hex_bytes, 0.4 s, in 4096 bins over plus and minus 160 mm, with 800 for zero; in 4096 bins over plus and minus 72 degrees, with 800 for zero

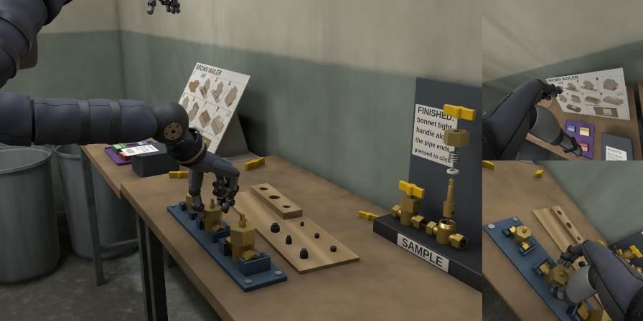R -66 387 926, 0 100 0, 70 0 71, 38, tips 15 21 124, 24 74 125, 7 74 125, -10 39 60, -21 39 54. L -216 21 1492, 0 100 0, -48 0 -88, 96, tips 15 12 123, 21 -106 124, 4 -106 125, -13 -107 122, -28 -104 102. Base. Camera 448, -1 30 95, 100 3 0

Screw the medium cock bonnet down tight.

7FF8038048057FE4E195480080080080581780180080080080180C82E8007FF82E800800800800800800000800800800800800800800800800800800800800800800800800800
